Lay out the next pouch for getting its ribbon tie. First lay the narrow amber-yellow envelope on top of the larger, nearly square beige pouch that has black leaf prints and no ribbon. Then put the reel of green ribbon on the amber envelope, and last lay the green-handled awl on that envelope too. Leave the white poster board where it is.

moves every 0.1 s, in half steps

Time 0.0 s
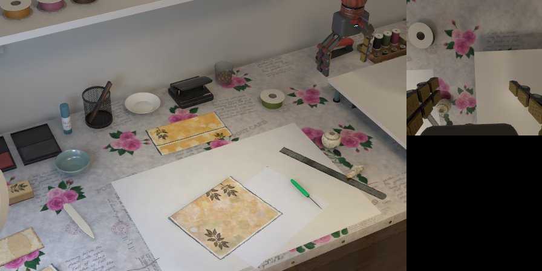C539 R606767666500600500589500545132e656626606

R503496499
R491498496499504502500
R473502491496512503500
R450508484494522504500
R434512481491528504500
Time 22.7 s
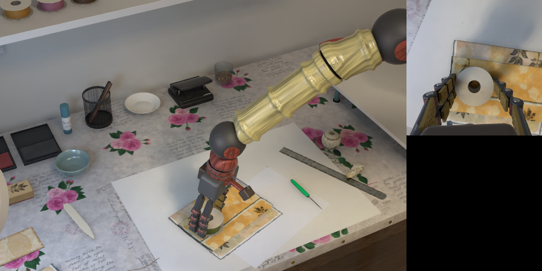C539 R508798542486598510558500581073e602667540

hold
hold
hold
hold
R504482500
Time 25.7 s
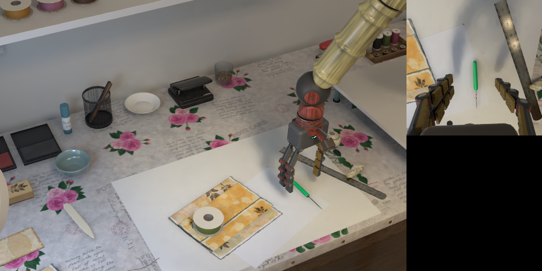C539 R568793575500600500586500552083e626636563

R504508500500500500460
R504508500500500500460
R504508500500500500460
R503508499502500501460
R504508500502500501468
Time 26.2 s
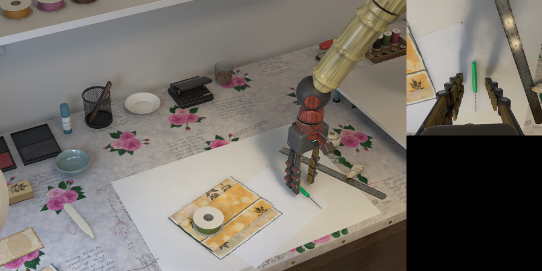C539 R569796575500600500586500552041e624638563

R503508499
R502508501
R502508501
R503508499
R503508499
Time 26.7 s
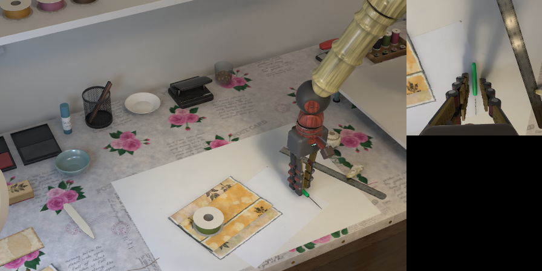C539 R569799575500600500586500552022e623640564

R503510499
R503510499
R503508499
R503496499
hold
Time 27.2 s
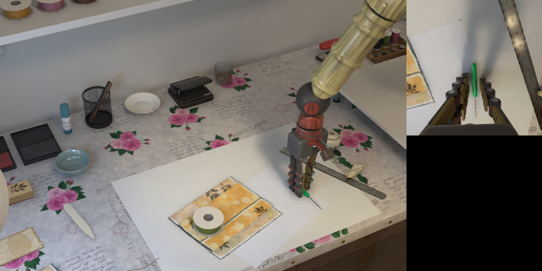C539 R569800575500600500586500552022e622641564

hold
hold
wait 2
R504498500500500500478
hold
hold
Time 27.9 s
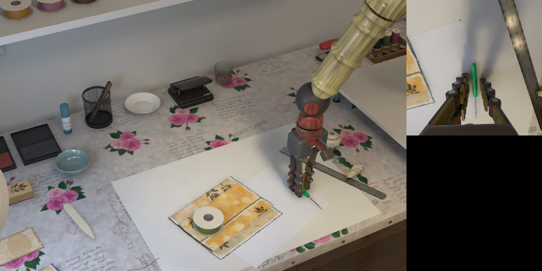C539 R569800575500600500586500552022e622641564

R503498499
hold
hold
hold
hold
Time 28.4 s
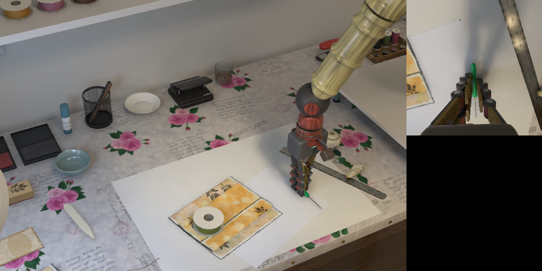C539 R569801575500600500586500552009e622641564

hold
hold
R502490501
R501474503
R494454504
R479436501500502500500
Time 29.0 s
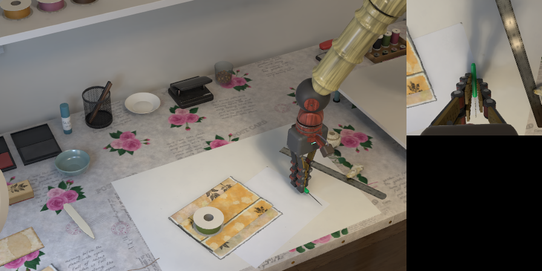C539 R568796575500600500586500552009e624638564

R462432497500506500500
R443450489500520500500
R431478481500534500500
R416494476500540500500
R405496471499540502500
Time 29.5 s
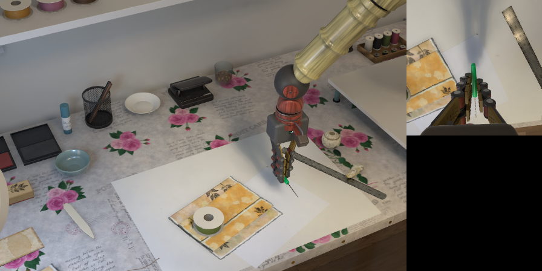C539 R553787572501600500594499533009e621638561

R402496469499540502500
R408500470501538503500
R420510476501534503500
R440524481499528502500
R463544488
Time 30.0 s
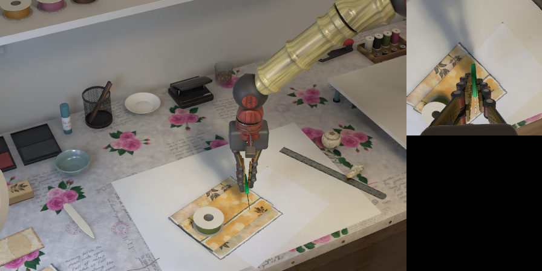C539 R530790565501600500600499502009e610652557

R481554493
R495544497501500503500
R501524498
R504508500
R504500500499500502500
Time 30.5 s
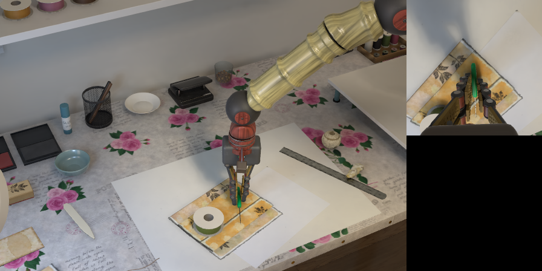C539 R528800564501600500600499500009e606660556

hold
hold
R503498499500500500521
hold
hold
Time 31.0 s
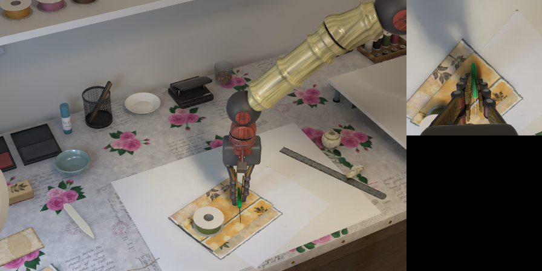C539 R528800565500600500600500500009e606660557

hold
hold
hold
hold
hold
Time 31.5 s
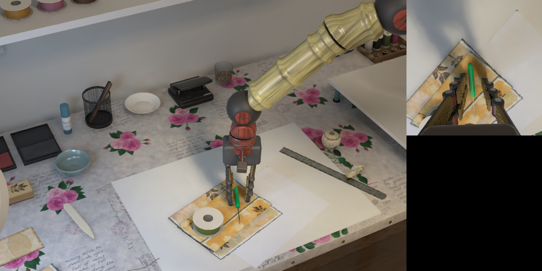C539 R528800565500600500600500500030e606660557

R503496499
R503486499
R503470499
R505446498
R510424498
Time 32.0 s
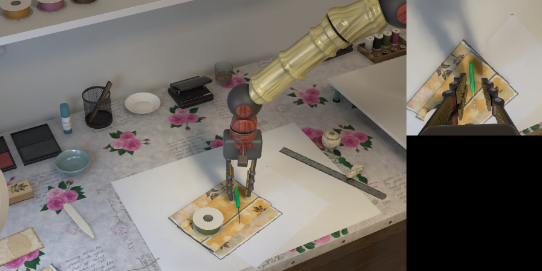C539 R528795564500600500600500500030e608656557

R516408495
R527400491
R535404488
R538410487
R535428488
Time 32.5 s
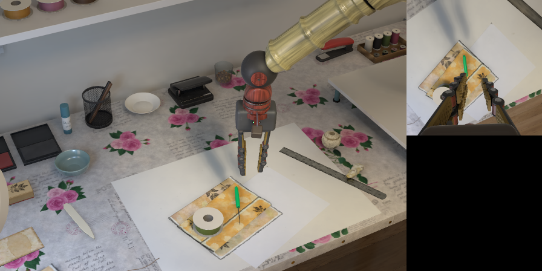C539 R535770562499600500600501500030e618637555

R527446491
R519470494
R509486496
hold
hold
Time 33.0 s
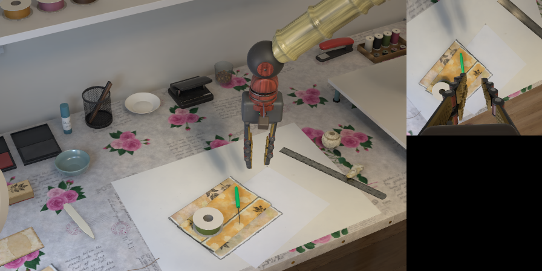C539 R537765561500600500600500500030e622632554

hold
hold
hold
hold
hold
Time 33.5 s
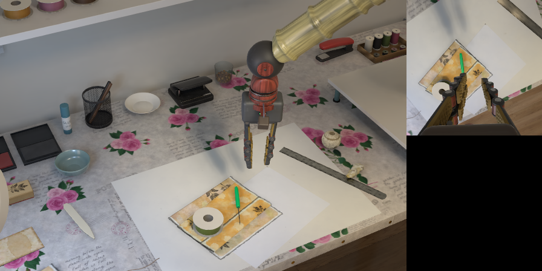C539 R538765561500600500600500500030e622632554

hold
hold
hold
hold
hold
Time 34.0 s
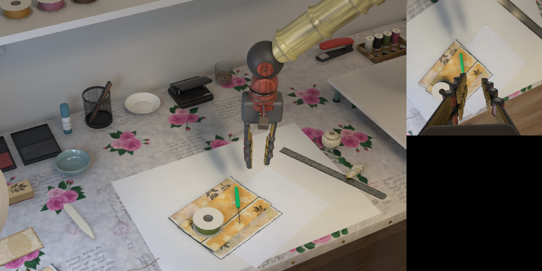C539 R538765561500600500600500500030e622632554

done
